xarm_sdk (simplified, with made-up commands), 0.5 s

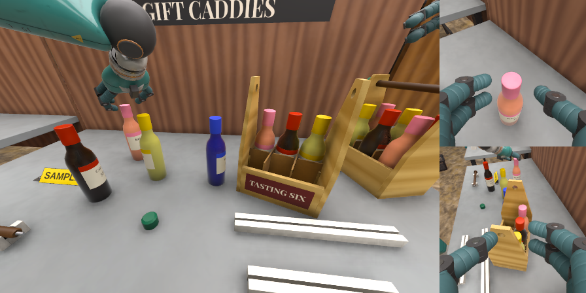R 476 -297 340, 18 84 -51, 98 -21 -1, 34, tips 0 -26 145, 12 25 146, -12 25 146. L 613 277 199, 60 56 -57, 69 -73 0, 47, tips 0 33 145, 12 -32 147, -12 -32 147. Base. Head 2 29. Camera 199 2 285, 88 2 -48, 3 -100 0
right.set_servo_cartesian([475.8, -297.3, 340.0, -179.3, -59.6, 77.2])
right.set_gripper_position(229)
right.move_thumb(0.0, -25.8, 145.4)
right.move_index(11.5, 25.3, 146.2)
right.move_middle(-11.5, 25.3, 146.2)
left.set_servo_cartesian([613.1, 277.2, 198.7, 179.9, -55.2, 43.5])
left.set_gripper_position(319)
left.move_thumb(0.0, 32.8, 145.1)
left.move_index(11.5, -31.7, 146.9)
left.move_middle(-11.5, -31.6, 146.6)
base.move(0.0, 0.0, 0.0)
head.move(1.6, 28.7)

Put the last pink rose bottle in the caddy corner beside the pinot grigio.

right.set_servo_cartesian([475.8, -297.2, 340.2, -179.3, -59.6, 77.3])
right.set_gripper_position(232)
right.move_thumb(0.0, -25.5, 145.3)
right.move_index(11.5, 25.2, 146.1)
right.move_middle(-11.5, 25.4, 146.1)
left.set_servo_cartesian([627.4, 290.6, 174.6, 179.6, -55.0, 43.7])
left.set_gripper_position(205)
left.move_thumb(0.0, 25.2, 145.2)
left.move_index(11.5, -20.8, 146.9)
left.move_middle(-11.5, -22.1, 146.6)
head.move(1.5, 28.7)
